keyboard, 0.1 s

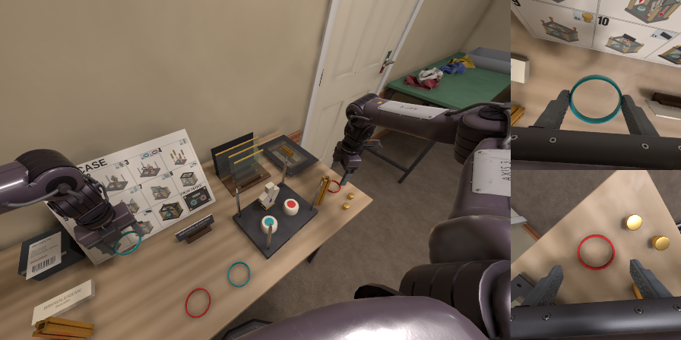R 333 556 519, 0 100 0, 4 0 -100, 88. L -366 527 230, 0 100 0, 75 0 67, 68. Base. Head -21 46. Camera 640, 0 72 70, 100 0 0

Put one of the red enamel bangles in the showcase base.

R> f6 L> x9
